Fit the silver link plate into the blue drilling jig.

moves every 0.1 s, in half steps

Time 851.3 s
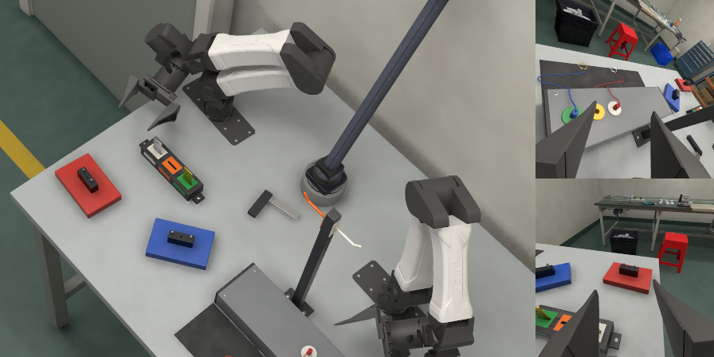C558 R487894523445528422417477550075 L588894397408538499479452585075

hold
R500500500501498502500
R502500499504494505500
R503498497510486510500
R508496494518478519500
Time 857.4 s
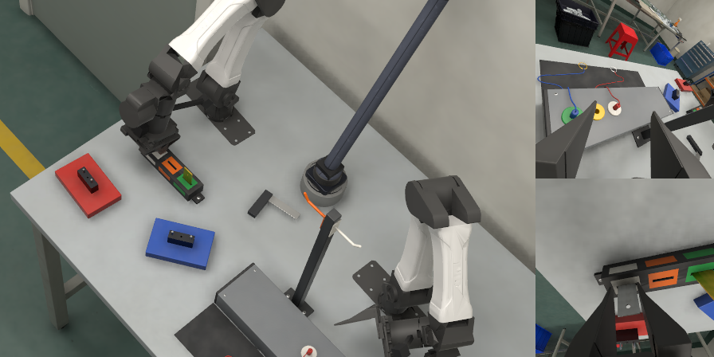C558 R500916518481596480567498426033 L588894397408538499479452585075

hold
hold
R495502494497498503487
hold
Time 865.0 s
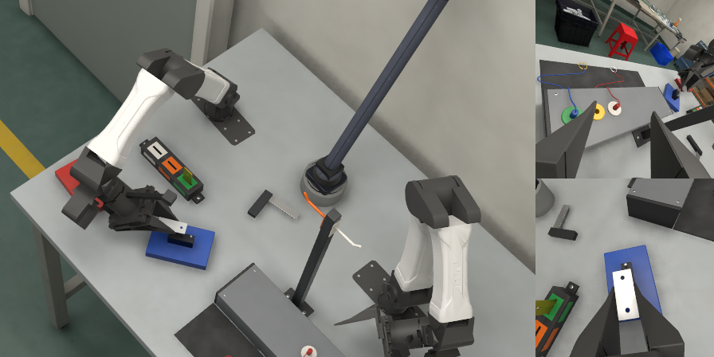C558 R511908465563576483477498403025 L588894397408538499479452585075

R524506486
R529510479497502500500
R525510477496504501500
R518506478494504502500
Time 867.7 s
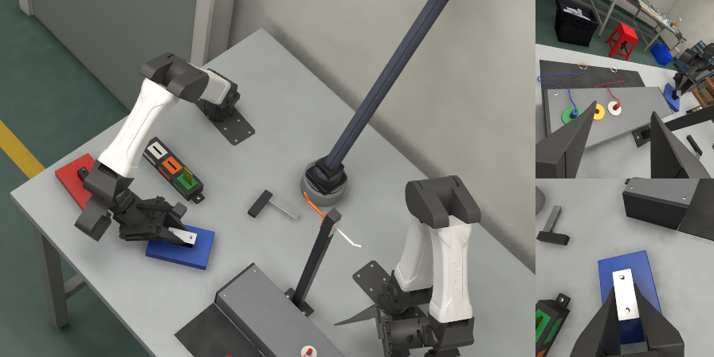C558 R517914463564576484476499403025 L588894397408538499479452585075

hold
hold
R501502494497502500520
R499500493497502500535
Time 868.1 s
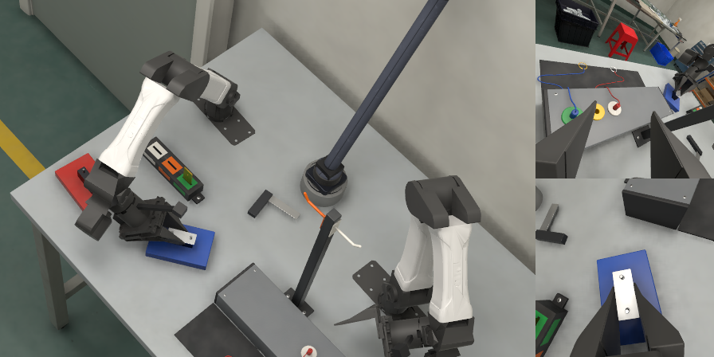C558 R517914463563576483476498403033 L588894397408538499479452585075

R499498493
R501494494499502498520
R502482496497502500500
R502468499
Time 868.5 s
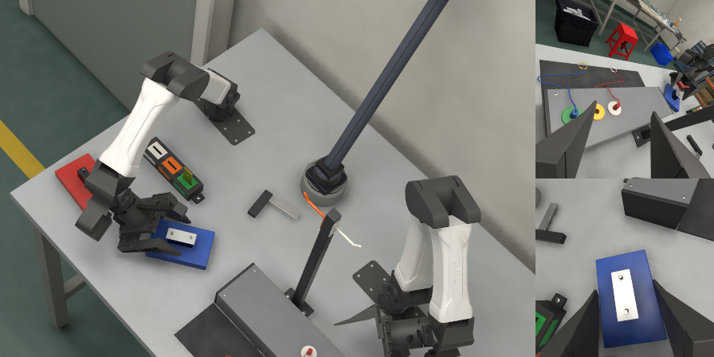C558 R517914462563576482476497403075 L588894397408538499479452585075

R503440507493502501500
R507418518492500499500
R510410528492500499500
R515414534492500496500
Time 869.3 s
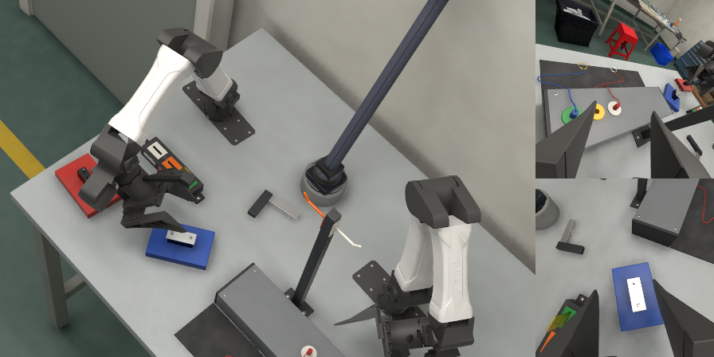C558 R518897467561576476476489404075 L588894397408538499479452585075

hold
hold
hold
hold
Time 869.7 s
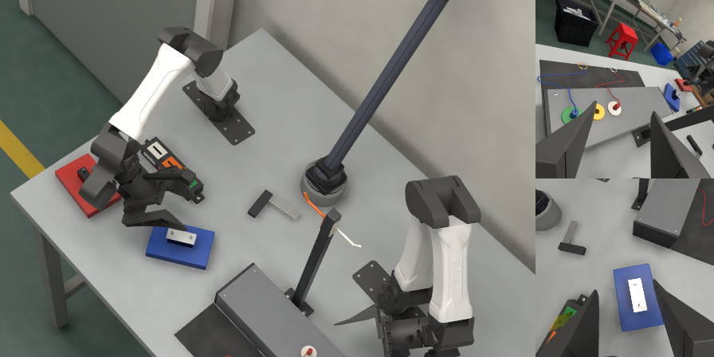C558 R518896468561576476476489404075 L588894397408538499479452585075

hold
hold
hold
hold
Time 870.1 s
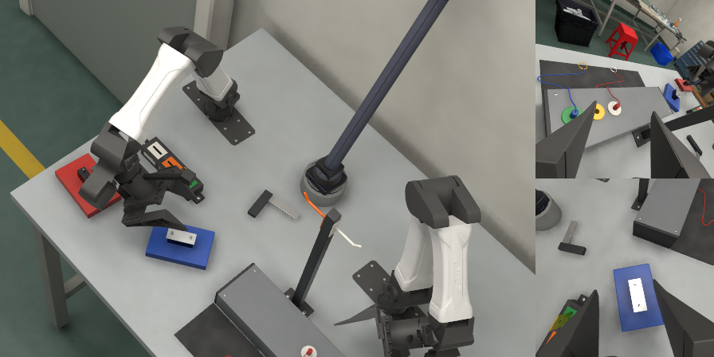C558 R518896468561576476476489404075 L588894397408538499479452585075

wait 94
R503494500499500498500
hold
hold
hold
hold
hold
hold
hold
hold
hold
hold
hold
hold
hold
hold
hold
hold
hold
hold
hold
hold
hold
hold
hold
hold
hold
hold
hold
hold
hold
hold
hold
hold
hold
hold
hold
hold
hold
hold
hold
hold
hold
hold
hold
hold
hold
hold
hold
hold
hold
done
